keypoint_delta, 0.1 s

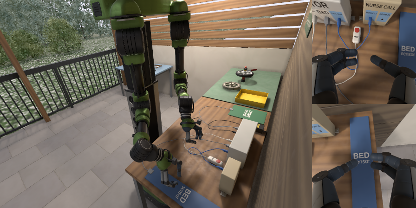R 39 647 409, 46 81 -37, -63 0 -77, 26, tips 0 -22 129, 12 21 131, -12 21 131. L 178 623 622, 41 85 -33, -63 0 -78, 27, tips 0 22 130, 12 -22 131, -12 -21 130. Base. Camera 1574, -5 50 87, 100 9 0

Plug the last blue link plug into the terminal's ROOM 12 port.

R500500500502500503497500496t500499500i500501500m500501500 L499499502497500495503499502t500500500i500500500m500499500 B500500500
